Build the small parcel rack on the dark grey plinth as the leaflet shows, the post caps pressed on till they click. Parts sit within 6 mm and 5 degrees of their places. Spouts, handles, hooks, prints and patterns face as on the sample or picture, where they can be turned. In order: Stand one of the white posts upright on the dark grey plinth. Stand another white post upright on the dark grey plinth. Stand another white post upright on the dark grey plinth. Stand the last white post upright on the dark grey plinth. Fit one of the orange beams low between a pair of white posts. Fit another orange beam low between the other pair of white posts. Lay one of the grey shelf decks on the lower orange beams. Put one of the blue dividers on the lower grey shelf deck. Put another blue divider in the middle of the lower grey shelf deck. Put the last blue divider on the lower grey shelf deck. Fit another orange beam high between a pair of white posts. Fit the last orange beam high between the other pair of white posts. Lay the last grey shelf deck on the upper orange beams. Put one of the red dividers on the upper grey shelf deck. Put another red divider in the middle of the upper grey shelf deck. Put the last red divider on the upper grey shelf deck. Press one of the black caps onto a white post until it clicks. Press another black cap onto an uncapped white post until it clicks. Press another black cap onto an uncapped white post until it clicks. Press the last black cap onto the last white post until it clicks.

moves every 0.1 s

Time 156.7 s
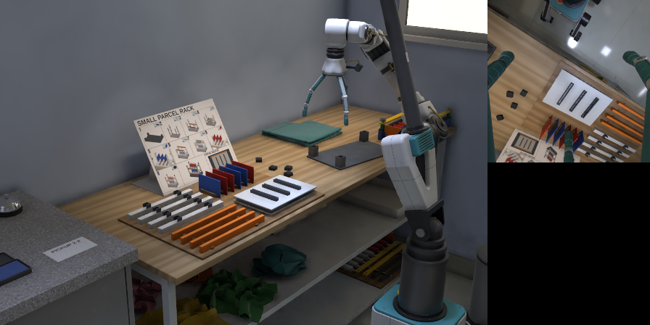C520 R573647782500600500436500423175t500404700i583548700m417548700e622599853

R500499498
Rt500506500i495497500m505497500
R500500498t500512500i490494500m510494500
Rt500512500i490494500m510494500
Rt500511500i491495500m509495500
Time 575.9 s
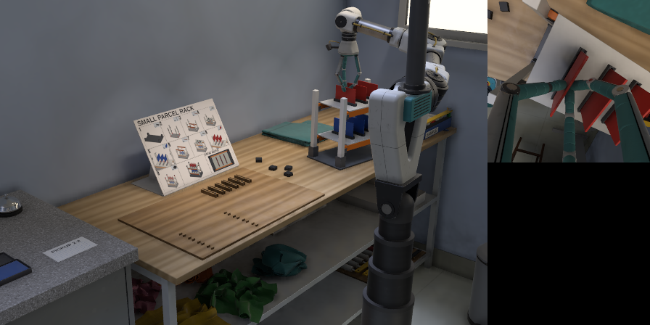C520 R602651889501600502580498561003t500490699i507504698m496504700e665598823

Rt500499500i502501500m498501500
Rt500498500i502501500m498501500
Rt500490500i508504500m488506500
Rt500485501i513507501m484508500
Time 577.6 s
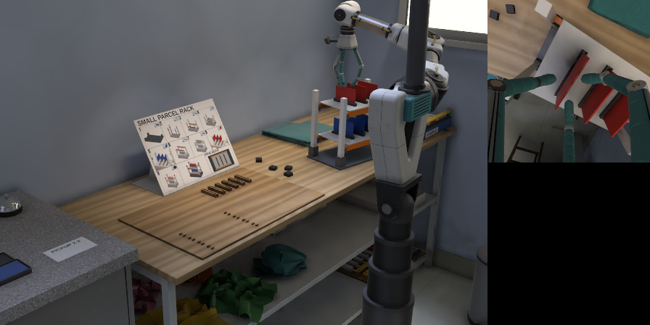C520 R599643888501600502578498563045t500471699i525514699m475515699e662596824

R457477473500490500500
R446491467500487500500e474489504
R443502465499486500500
R443513465499487500500
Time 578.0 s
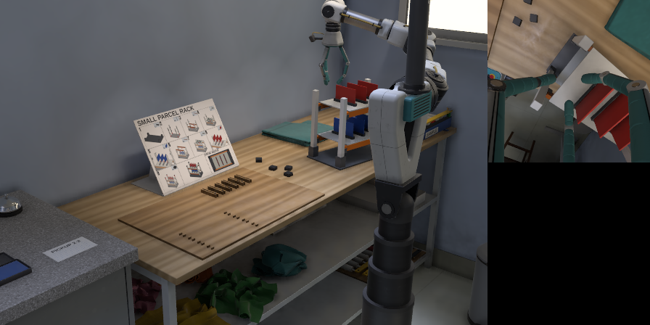C520 R582641878501600502568498573045t500471699i525514699m475515699e655592825

R445522466499487501500
R447530467499488501500
R450536469500488501500
R454542471500489501500e477509504
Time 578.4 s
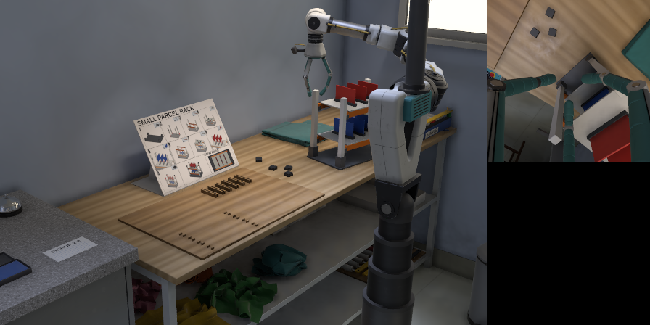C520 R564651868501600501557499582045t500471699i525514699m475515699e646594826

R457547473500490501500
R462551476499491501500
R466555478499492500500
R470559481500492500500
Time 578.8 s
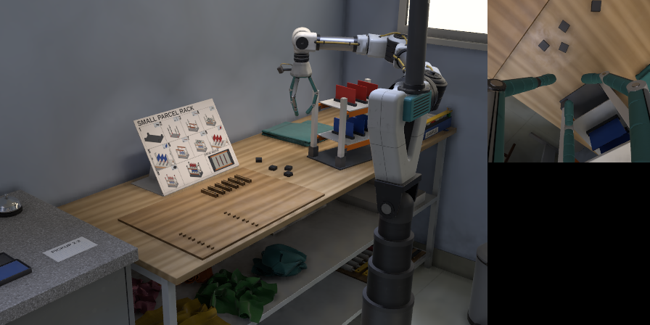C520 R551669860501600500548499588045t500471699i525514699m475515699e638598827

R474561483500493501500
R479563486500495501500e483524502
R483564489500496501500e485524501
R486566491500497501500e485524500
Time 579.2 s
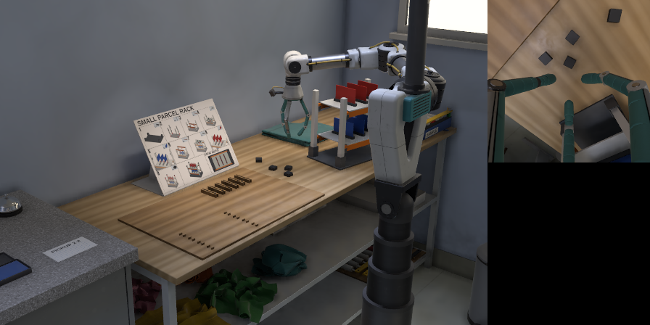C520 R543691856500600500542500591045t500471699i525514699m475515699e631606828

R489566492500497501500
R493564494
R496560496
R498547497
